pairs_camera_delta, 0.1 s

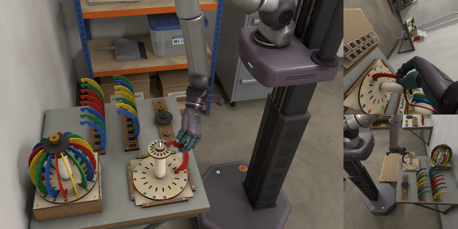R 38 112 1117, -48 75 46, 23 61 -76, 0, tips 15 40 125, 23 55 126, 6 54 126, -9 38 59, -21 39 54. Base. Camera 991, 1 -74 -67

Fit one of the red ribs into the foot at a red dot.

position x=+0 y=+3 z=+1 thumb thumb_x=+2 thumb_y=+14 thumb_z=-5 index index_x=-1 index_y=-5 index_z=-2 middle middle_x=+0 middle_y=-6 middle_z=-3 ring ring_x=+0 ring_y=+0 ring_z=-1 little little_x=+1 little_y=+0 little_z=+0
